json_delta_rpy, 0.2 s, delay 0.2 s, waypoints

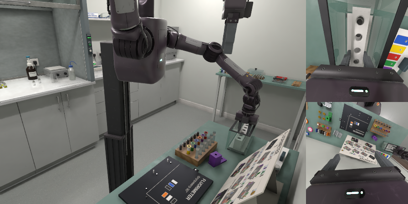R 391 -267 587, 0 0 -100, 0 100 0, 110. L 591 193 73, -1 0 -100, 94 -35 -1, 36. Base. Camera 348 -857 639, -26 89 -38, 96 29 2

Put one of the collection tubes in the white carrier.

{"right": {"position": {"x": 0.6, "y": -0.4, "z": -0.3}}, "left": {"position": {"x": -0.5, "y": -0.1, "z": -0.4}, "rotation": {"roll": -0.1, "pitch": -0.5, "yaw": 0.0}, "grip": 0.45}, "base": {"forward": 0.1, "left": -0.2, "turn_left": 0.0}}
